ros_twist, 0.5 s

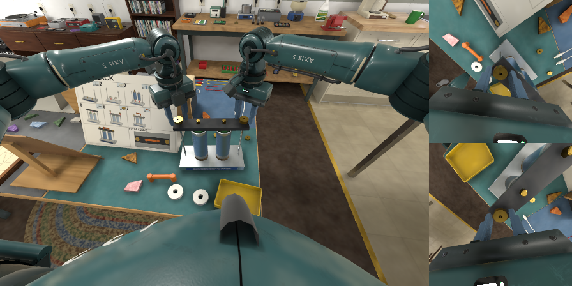R 527 -45 1029, 0 0 -100, 45 90 0, 36. L 503 163 1027, 1 1 -100, 64 -77 0, 37. Base. Head 6 49. Camera 107 8 1377, 66 7 -75, 10 -99 0

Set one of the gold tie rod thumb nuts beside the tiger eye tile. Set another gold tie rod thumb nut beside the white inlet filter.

right_twist: {linear: {x: 0.000, y: 0.000, z: 0.001}, angular: {x: 0.00, y: -0.02, z: -2.07}}
right_gripper: {position: 0.036}
left_twist: {linear: {x: 0.000, y: 0.000, z: 0.000}, angular: {x: 0.02, y: 0.01, z: -2.06}}
left_gripper: {position: 0.037}
cmd_vel: {linear: {x: 0.000, y: 0.000}, angular: {z: 0.000}}
head: {pan: 0.00, tilt: 0.00}
